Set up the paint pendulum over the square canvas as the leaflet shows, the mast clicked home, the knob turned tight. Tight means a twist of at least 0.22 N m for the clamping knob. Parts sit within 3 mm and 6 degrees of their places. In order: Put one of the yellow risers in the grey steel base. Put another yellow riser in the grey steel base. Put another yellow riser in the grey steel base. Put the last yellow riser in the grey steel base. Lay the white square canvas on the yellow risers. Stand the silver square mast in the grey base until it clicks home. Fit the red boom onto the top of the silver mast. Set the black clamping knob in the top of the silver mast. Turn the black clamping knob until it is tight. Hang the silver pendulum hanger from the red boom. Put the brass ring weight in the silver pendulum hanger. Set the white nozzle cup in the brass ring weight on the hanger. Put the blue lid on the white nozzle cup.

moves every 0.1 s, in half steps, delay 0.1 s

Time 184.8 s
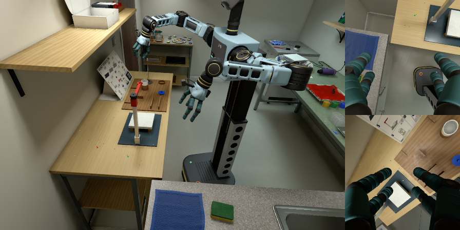C537 R451628593466594494571530564033t518475631i519525631m481524631r481475631e524580651 L523627433458591495488500599099t519558631i519443631m481442631r481558631e623579425

R520550643523458506500
R522550641523458506500
R522550641523458506500
R522550641524458504500
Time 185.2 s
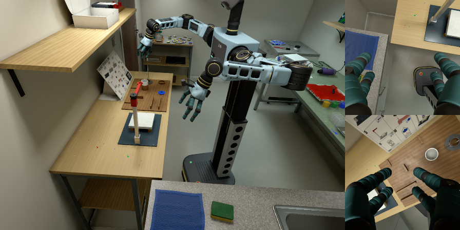C537 R454636616464593497552523582033t518475631i519525631m481524631r481475631e537586662 L523627433458591495488500599099t519558631i519443631m481442631r481558631e623579425

R522550643524458504500
R520548643525458506500
R520548643523458506500
R520548641523458506500
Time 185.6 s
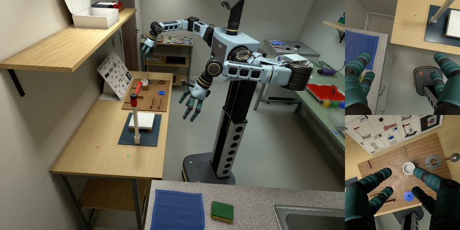C537 R456644639461592500531513594033t518475631i519525631m481524631r481475631e549592668 L523627433458591495488500599099t519558631i519443631m481442631r481558631e622579425

R521546635523460506500
R520542623521462506500
R516532597516470505500
R512524569512478503500
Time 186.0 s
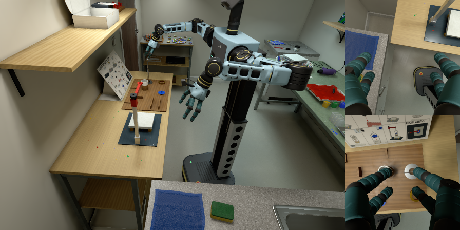C537 R459652660458591501510503599033t518475631i519525631m481524631r481475631e557594670 L523627434458591495488500599099t519558631i519443631m481442631r481558631e622579425

R507512538
hold
hold
hold
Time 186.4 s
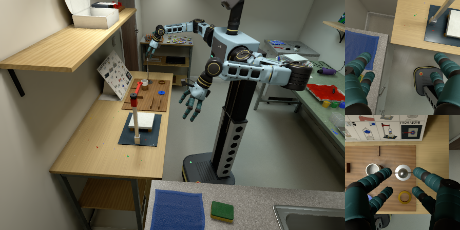C537 R459653664458591502504500600033t518475631i519525631m481524631r481475631e558594670 L523627433458591495488500599099t519558631i519443631m481442631r481558631e622579425

hold
hold
hold
R502498498
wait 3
